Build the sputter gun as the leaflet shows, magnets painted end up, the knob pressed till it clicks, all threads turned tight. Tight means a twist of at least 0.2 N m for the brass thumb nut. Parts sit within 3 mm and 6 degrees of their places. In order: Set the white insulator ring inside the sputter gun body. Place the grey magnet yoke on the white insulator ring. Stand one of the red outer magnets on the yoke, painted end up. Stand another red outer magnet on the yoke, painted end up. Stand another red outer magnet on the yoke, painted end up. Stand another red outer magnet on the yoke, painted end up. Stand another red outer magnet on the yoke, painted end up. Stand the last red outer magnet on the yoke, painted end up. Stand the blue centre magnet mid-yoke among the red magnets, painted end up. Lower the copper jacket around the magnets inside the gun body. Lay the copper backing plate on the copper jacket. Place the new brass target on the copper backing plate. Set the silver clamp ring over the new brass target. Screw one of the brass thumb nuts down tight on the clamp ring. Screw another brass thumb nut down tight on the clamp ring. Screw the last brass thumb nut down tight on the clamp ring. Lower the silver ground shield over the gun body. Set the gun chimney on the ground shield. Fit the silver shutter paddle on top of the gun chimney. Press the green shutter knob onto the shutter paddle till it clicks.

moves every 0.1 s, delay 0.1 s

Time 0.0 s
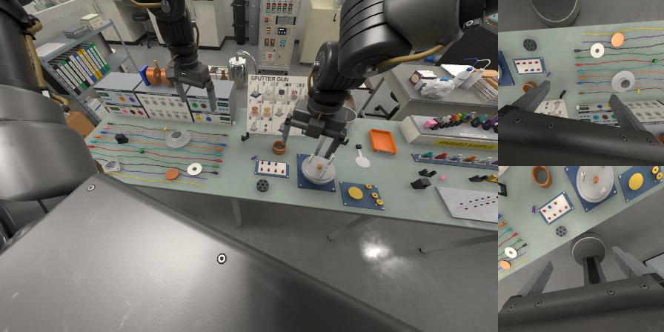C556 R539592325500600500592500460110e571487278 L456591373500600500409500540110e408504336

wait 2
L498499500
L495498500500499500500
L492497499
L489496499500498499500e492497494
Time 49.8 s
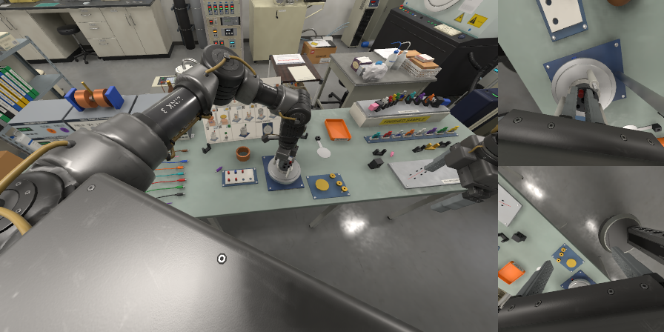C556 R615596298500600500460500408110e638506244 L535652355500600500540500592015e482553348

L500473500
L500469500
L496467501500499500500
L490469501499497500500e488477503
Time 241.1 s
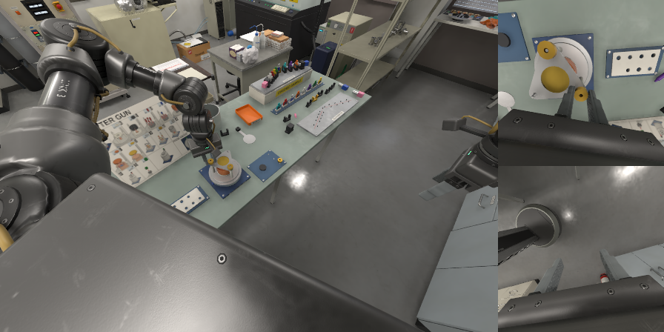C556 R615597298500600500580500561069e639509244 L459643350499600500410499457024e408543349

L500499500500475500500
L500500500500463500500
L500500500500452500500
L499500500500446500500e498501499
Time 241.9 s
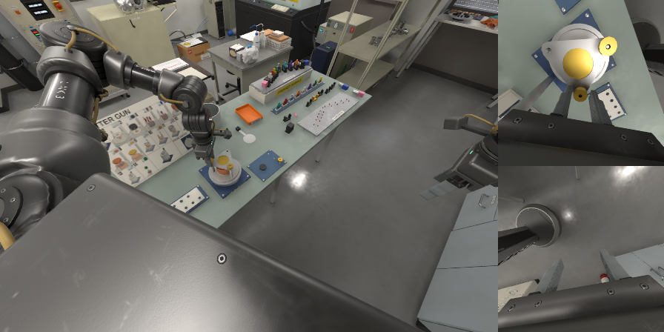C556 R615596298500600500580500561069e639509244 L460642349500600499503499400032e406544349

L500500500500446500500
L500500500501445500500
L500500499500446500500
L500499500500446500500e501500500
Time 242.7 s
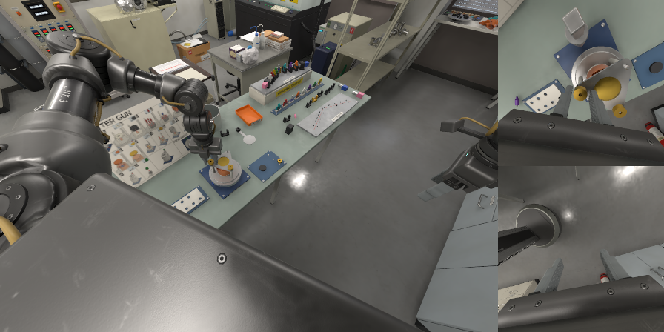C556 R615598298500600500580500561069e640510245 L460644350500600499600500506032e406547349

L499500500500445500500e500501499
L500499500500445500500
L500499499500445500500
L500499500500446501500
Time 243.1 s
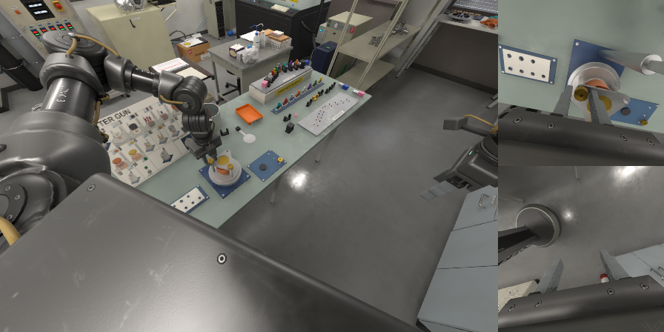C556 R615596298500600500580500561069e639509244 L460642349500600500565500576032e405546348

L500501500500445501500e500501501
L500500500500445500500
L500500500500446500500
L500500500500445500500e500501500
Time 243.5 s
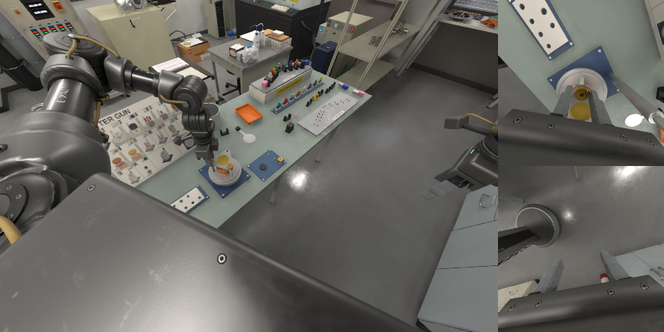C556 R615595298500600500580500561069e639509244 L460642349500600500492500600032e405547348

L500500500500447500500
L500500500500456500500
L500500500500468500480
L500499500500480500500
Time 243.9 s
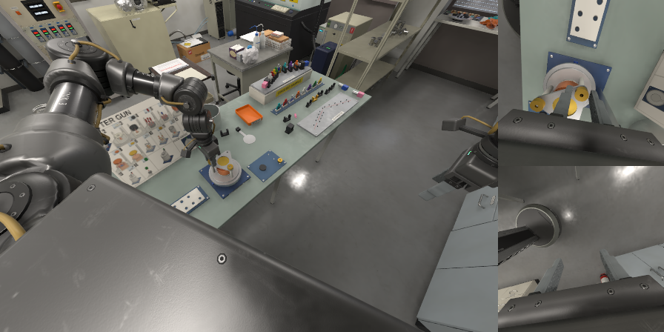C556 R615597298500600500580500561069e640509245 L460643350500600500431500573032e405550348

L500500500500489500500
L501500499500495500500
L501500499500500500500
L501500499500511500500
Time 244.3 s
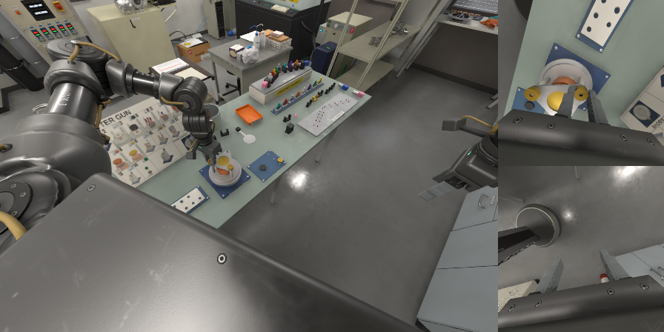C556 R615597298500600500580500561069e640509244 L460643350500600500414500552024e405550348

L501500499500524500500e501495501
L501500499500539500500
L501500499499550500500
L500500499499556500500
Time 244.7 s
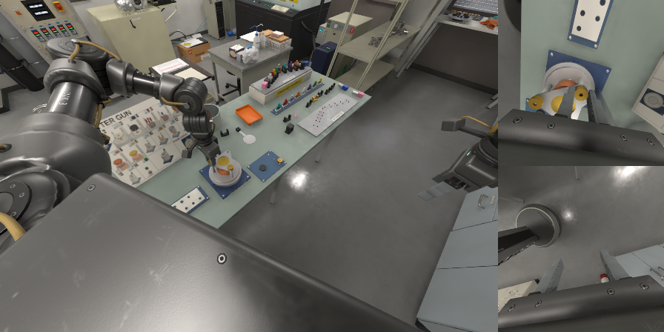C556 R615597298500600500580500561069e640509245 L460643350500600500434500576024e405549348

L500500499500557500500
L500500499500556499500e499496499
L500500499500556499500
L500500500500556500500
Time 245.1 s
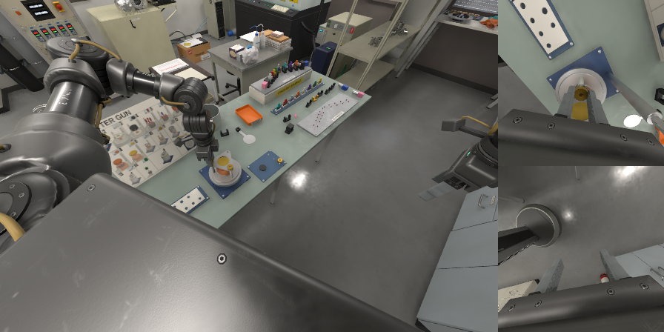C556 R615596298500600500580500561069e639509244 L459642350500600500510500599024e405548348

L501500500500556500500e502496502
L501500500500556500500
L501500500500556500500
L501500500500555500500
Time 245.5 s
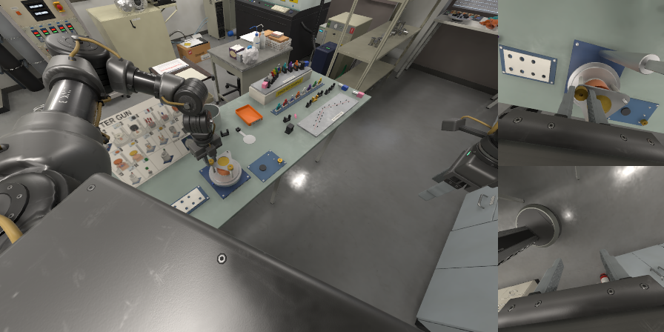C556 R615597298500600500580500561069e640510245 L460644350500600500579500561024e406548349

L501500500500556500500e500497500
L501499500499556500500
L501499500499556500500
L501499500500556499500e501495500
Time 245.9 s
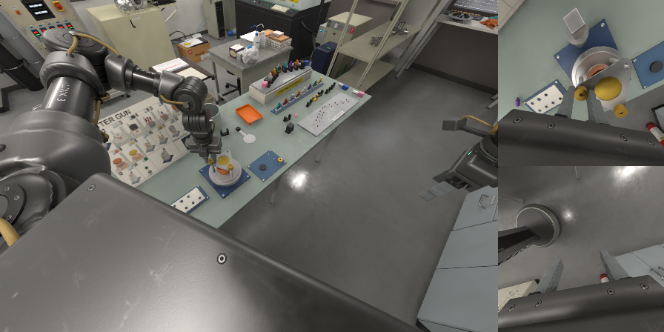C556 R615596298500600500580500561069e640509244 L460642350500600500600500495024e406546349

L501499500500556499500
L501499500500556499500
L501499500500556499500
L502499500500556499500e501496500
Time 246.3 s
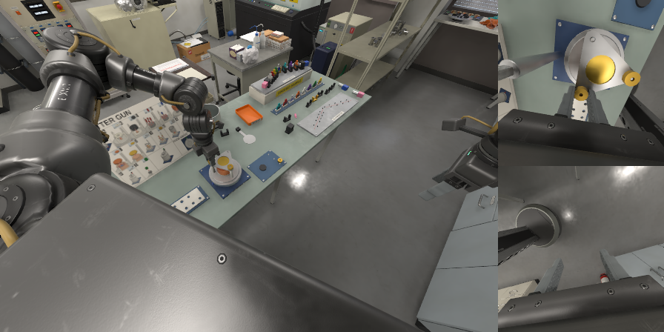C556 R615597298500600500580500561069e640509245 L459643350499600500557500418024e406545349

L502499500500556499500
L502499500499557499500
L502499499499556499500
L502499499500556499500e502495500
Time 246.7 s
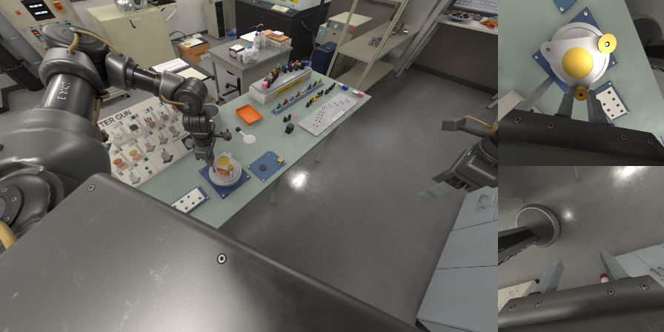C556 R615597298500600500580500561069e640509244 L459643350500600500489500401024e407544349

L502499499500554499500
L502499499500545500500
L501499499500532500500
L501499499499518500500
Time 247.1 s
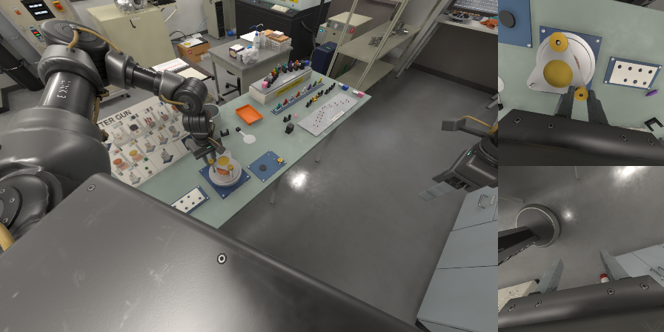C556 R615597298500600500580500561069e640509244 L459643350499600500418500442024e408543349

L501499499499507499500
hold
hold
L501499499500497500510
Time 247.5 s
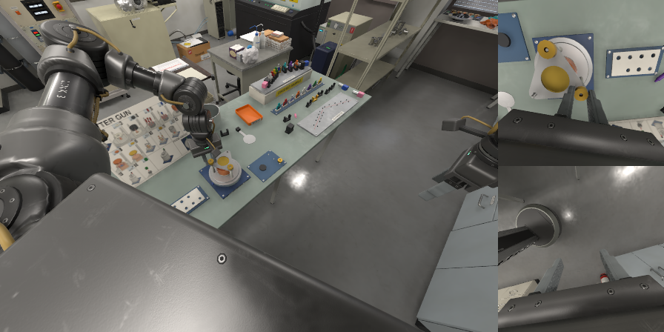C556 R615597298500600500580500561069e640509244 L459643350500600499410500457024e407543349

L501499499500492500508
L501499499500484500500
L500500500500475500500
L500500500500462500500e501500500
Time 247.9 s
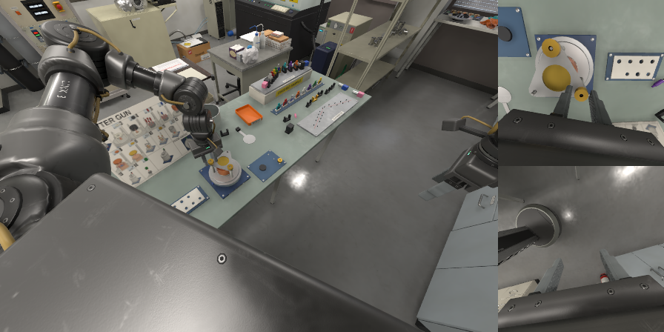C556 R615597298500600500580500561069e639509245 L460643350500600499415500447032e407543349

L499500500500452500500
L500499500500446500500
L500500500500445500500
L500500500500445501500e499502500
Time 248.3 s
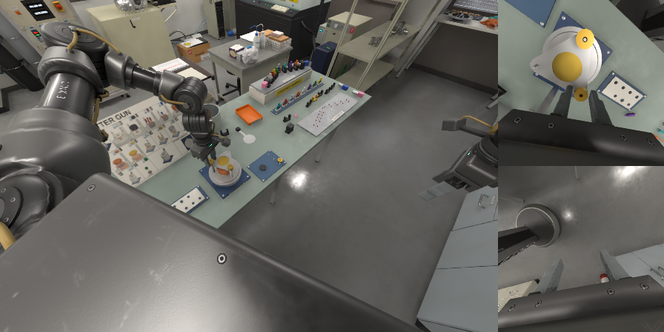C556 R615597298500600500580500561069e640509244 L460643350500600499455499411032e407544349

L500500500500446500500
L500500500500445500500e501500500
L500499500500445500500
L500500499500446501500
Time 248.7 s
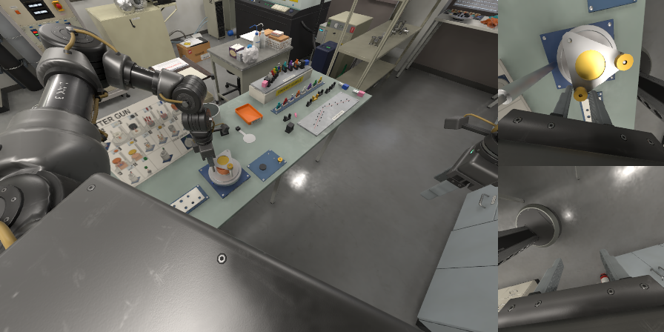C556 R615596298500600500580500561069e639509244 L460642350500600499542499409032e406544349

L500501499500446501500
L500500500500445500500
L500500500500445500500e498502499
L500500500500444500500
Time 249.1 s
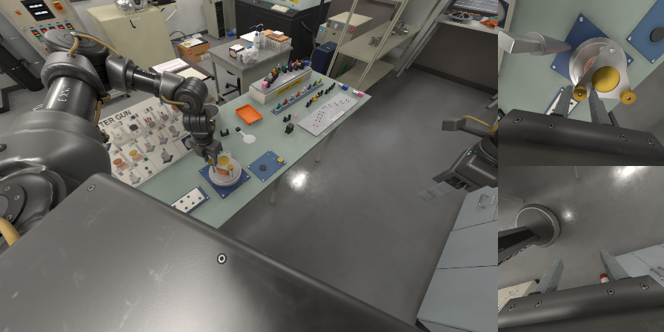C556 R615597298500600500580500561069e639509244 L460643350500600499594500466032e406547349

L500499500500445501500
L500499500500445501500e500499501
L500500500500446500500
L500500500500446500500
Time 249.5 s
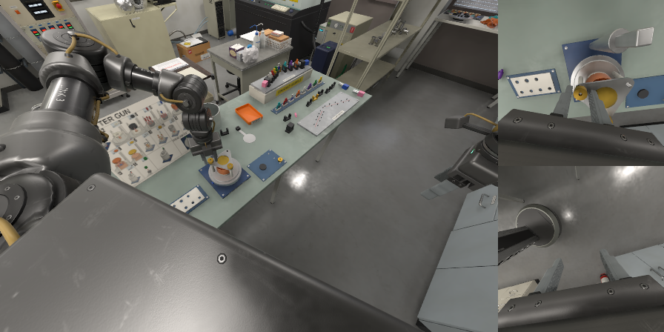C556 R615596298500600500580500561069e639509244 L460642350500600499589501545032e406546349

L499501499500445500500
L500500500500445500500e499500500
L500500499500445501500
L500499500500445501500
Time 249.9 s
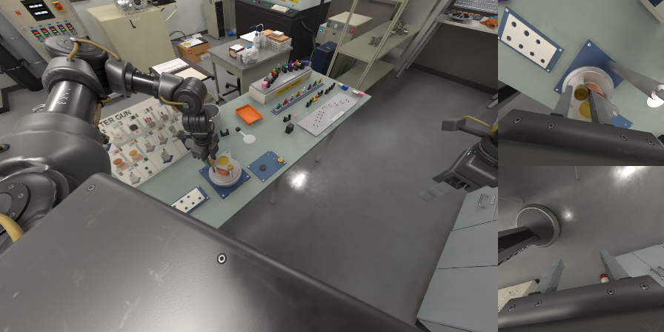C556 R615597298500600500580500561069e640509245 L460643350500600500540500592032e405548348

L500500500500445500500
L500500500500445500500
L500500500500447500500
L500500500500457500500
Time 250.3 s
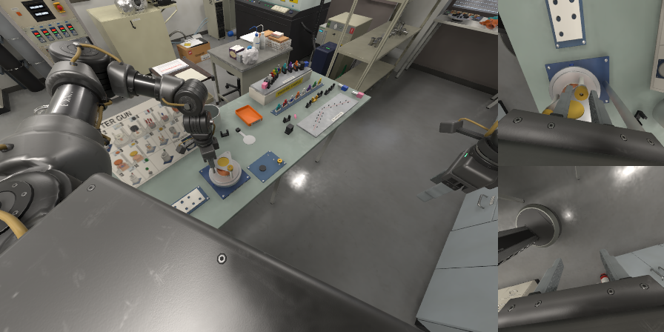C556 R615598298500600500580500561069e640510245 L459644350500600500462500593032e404551348

L500500500500467500480
L500500500500480500500
L500500500500489500500
hold
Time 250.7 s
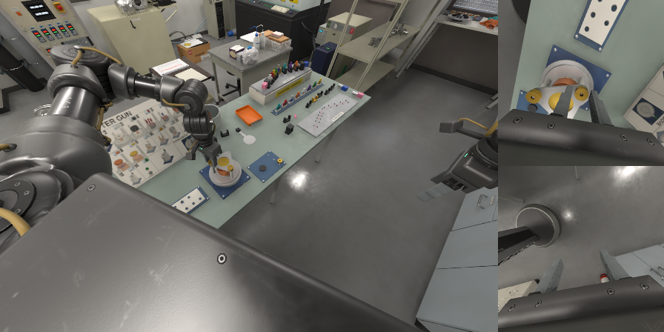C556 R615598298500600500580500561069e640510245 L460644350500600500417500555026e404552348

L501500499500501500500e502493501
L501500499500511500500
L501500499500522500500
L501500499500537500500
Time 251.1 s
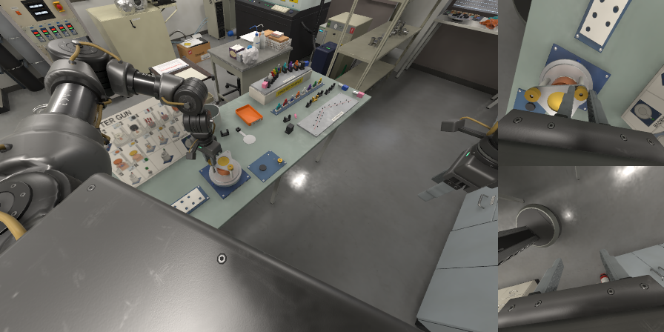C556 R615597298500600500580500561069e640510245 L460643350500600500418500557024e405550348

L501500499500548500500
L501500499500554500500e501495501
L501500499499555500500
L500500499499554500500
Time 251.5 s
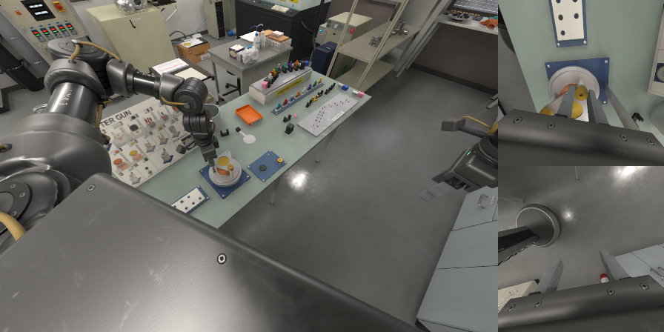C556 R615597298500600500580500561069e640509244 L460643350500600500467500594024e405549349

L500500499500555499500
L500500500500555499500
L501500500500554500500e503496501
L501500500500554500500
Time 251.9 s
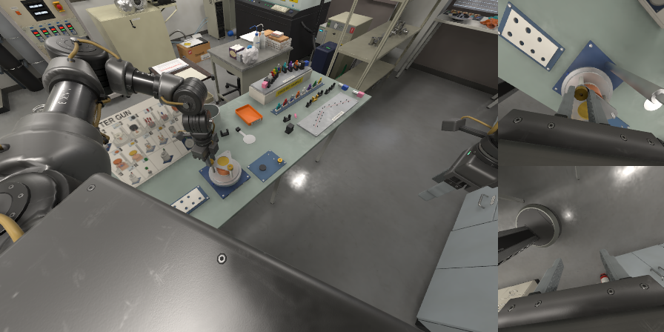C556 R615597298500600500580500561069e639509244 L459643350500600500544500590024e405549348

L501500500500554500500
L501500500500554500500e500498500
L501500500499554500500
L501500500499555500500e501496501
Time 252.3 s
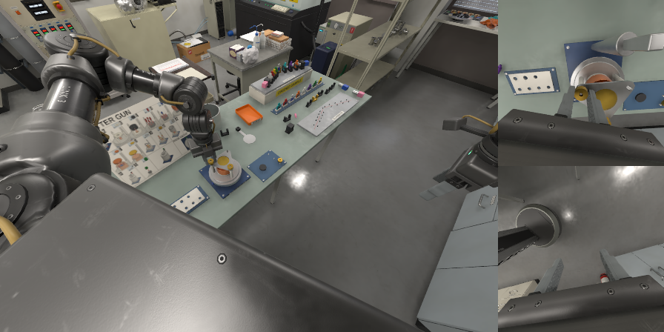C556 R615596298500600500580500561069e639509244 L460642350500600500594500533024e406546349

L501500500500554499500
L501500500500554499500
L501499500500555499500e502495500
L501499500500554499500
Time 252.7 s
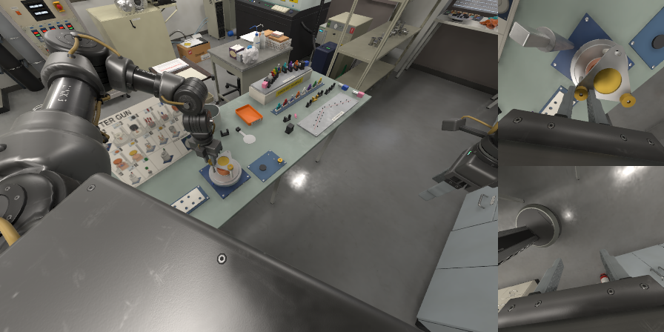C556 R615597298500600500580500561069e640509245 L459643350499600499590500456024e406546349

L501499500500554499500
L502499500500554499500
L502499500500553499500
L502499500499554499500e501496500
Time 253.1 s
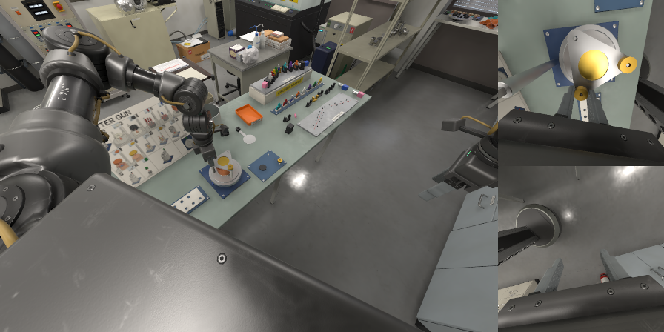C556 R615597298500600500580500561069e640509244 L459643350499600500532500405024e407545349

L502499500499555499500
L502499499500554499500
L502499499500552499500
L501499499500541500500e501497500
